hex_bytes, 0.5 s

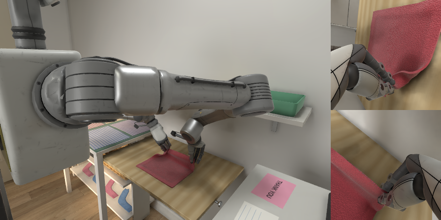R 150 512 843, -6 100 4, 55 0 83, 0, tips 18 45 135, 26 56 136, 8 54 137, -11 52 132. L 9 514 967, 39 83 40, -41 -24 88, 0, tips 18 -45 135, 26 -58 137, 4 -53 135, -11 -51 131. Base. Camera 1299, 1 29 96, 100 -2 0

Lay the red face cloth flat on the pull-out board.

79D98D931800800800FFA8008008008008008008008008008008008007658399E6897962640FFF800800800800800800800800800800800800800800800
